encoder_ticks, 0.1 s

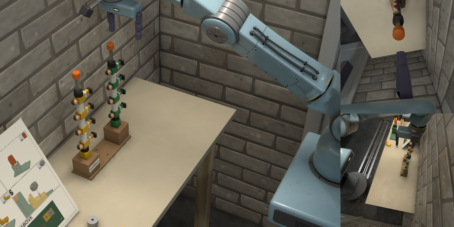R joints -14 53 -26 27 -24 127 48, 710 95 392, 1 0 -100, 100 0 1, 72. Torso joints 506. Camera -48 1194 1150, 37 -69 -62, -88 -47 1
1889,2656,1751,2354,1779,3492,2589,72,506

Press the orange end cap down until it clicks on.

1866,2578,1752,2511,1817,3380,2620,72,506
